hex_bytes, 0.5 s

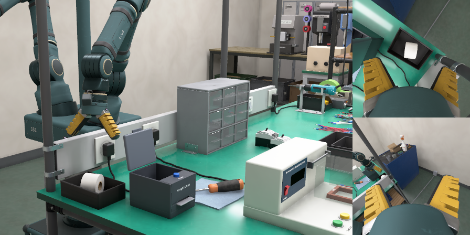R -677 93 1598, 15 32 -94, -99 4 -14, 87. L -226 347 1244, -5 98 -21, -97 0 24, 87. Camera 517, 0 23 97, 100 -1 0

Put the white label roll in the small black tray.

80080080080080080000A7FD8007F880080080000B
